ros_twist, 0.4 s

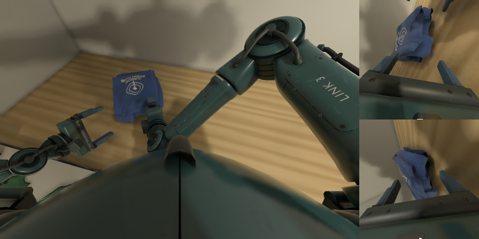R 423 101 77, 85 29 -44, -43 -9 -90, 95. L 380 270 74, 81 -47 -35, -44 -9 -89, 95. Base. Head 0 54. Camera 102 0 479, 58 0 -81, 0 -100 0

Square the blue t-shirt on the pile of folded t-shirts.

right_twist: {linear: {x: 0.010, y: 0.002, z: -0.002}, angular: {x: 0.00, y: 0.00, z: 0.00}}
right_gripper: {position: 0.095}
left_twist: {linear: {x: 0.009, y: -0.006, z: -0.006}, angular: {x: 0.00, y: 0.00, z: 0.00}}
left_gripper: {position: 0.095}
cmd_vel: {linear: {x: 0.000, y: 0.000}, angular: {z: 0.000}}
head: {pan: 0.00, tilt: 0.00}
